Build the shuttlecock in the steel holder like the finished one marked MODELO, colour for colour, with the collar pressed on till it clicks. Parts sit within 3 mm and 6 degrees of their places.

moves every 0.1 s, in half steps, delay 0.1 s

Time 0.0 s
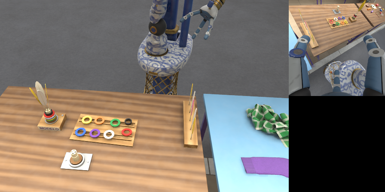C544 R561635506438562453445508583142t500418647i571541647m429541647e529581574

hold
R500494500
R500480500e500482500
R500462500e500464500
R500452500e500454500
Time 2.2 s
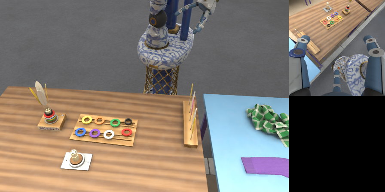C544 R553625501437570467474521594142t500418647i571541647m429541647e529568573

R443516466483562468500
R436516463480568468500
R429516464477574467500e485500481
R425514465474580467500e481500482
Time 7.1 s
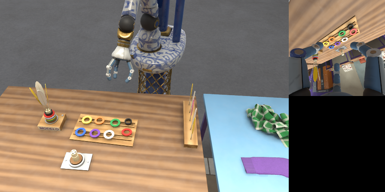C544 R466673460481584449533456416080t500452647i541524647m459524647e499569554

B546469529
B548468530
B547468531
B547468530
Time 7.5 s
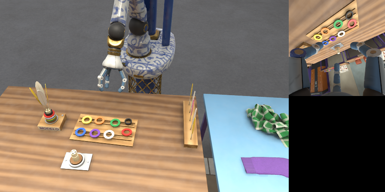C544 R458673439486584447541456420080t500452647i541524647m459524647e481569534

B545469529
B542471526
B537474524
B532478521
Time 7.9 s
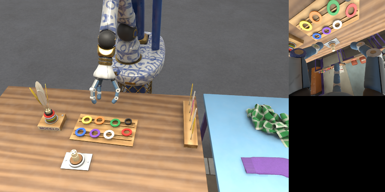C544 R453673423490584446547456423080t500452647i541524647m459524647e471569522

B526482517
B519486513
B513491508
hold
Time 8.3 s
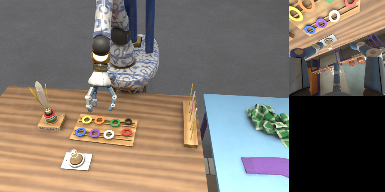C544 R451673413493584446550456425080t500452647i541524647m459524647e462569510

hold
hold
hold
hold
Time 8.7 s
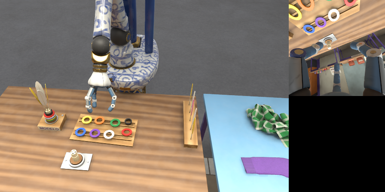C544 R451673413493584446550456426080t500452647i541524647m459524647e462569510

hold
hold
R506516508504500499500t500505500i496498500m504498500
R513534520510500497500t500511500i491495500m509495500
R520554530525502496500t500509500i493496500m507496500
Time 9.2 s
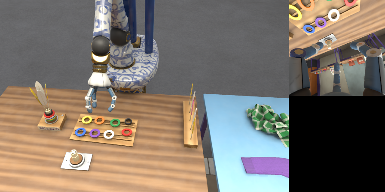C544 R452675414493585448550458425076t500454647i540523647m460523647e462569509

R526564533539502495500t500506499i492495499m508495499
R527574535549502495500t500502500i499499500m501499500
R527576535552502492500t500502500i498499500m502499500
R527576535549502492500t500511498i488493497m512493497
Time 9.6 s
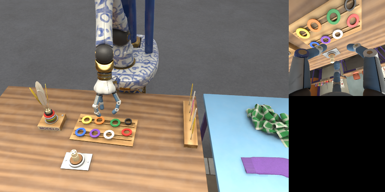C544 R457687421495595469548475416060t500462646i533519646m467519646e460571500

R525574532544502494500t500502500i498499500m502499500
R518562527528502496500t500507498i492496498m508496498
R511546517513502497500t500496501i504503501m496503501
R506528511i503502501
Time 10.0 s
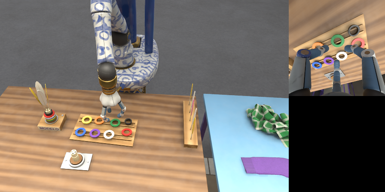C544 R462702428499600498546499411048t500467646i528516646m473516646e457579484

R502516503
hold
R500502500
hold
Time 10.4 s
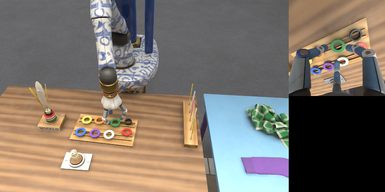C544 R463707429500600500546500411054t500465647i530518646m470518646e456581481

hold
hold
R503516500
R506534501500498500500
R504540499
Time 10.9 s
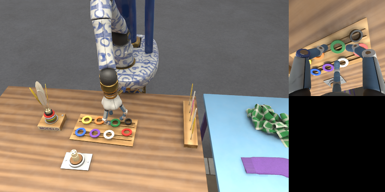C544 R463709430500600500546500411054t500465647i530518646m470518646e456581480

R502536499
R500524500
R500516500
hold
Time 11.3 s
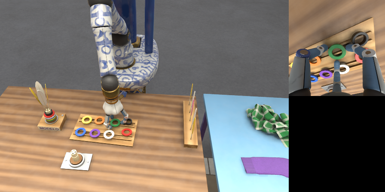C544 R464715429500600500547500412054t500465647i530518646m470518646e456585475

hold
hold
Rt500505500i496498500m503498500
hold
Rt500505500i496498500
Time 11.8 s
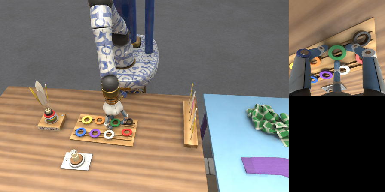C544 R464716429500600500547500412049t500468647i529516647m471517646e456585475

Rt500504500i496498500m503498501
R500500500t500500499m503498501
Rt500501500i499500500m500499500
Rt500505498i495498498m504497498
